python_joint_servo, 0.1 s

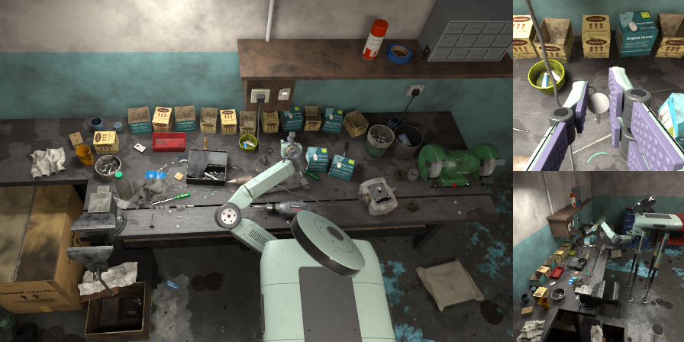R joints -68 107 69 120 114 73 -65, 803 39 285, 82 6 -57, 7 -100 -1, 18. Torso joints 619. Base. Camera -349 313 1757, 56 -7 -83, -3 -100 7
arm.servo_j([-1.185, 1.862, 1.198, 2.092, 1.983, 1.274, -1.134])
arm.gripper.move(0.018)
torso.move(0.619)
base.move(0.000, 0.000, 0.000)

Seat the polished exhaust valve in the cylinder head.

arm.servo_j([-1.187, 1.860, 1.197, 2.092, 1.982, 1.272, -1.131])
arm.gripper.move(0.013)
base.move(-0.045, -0.034, -0.079)
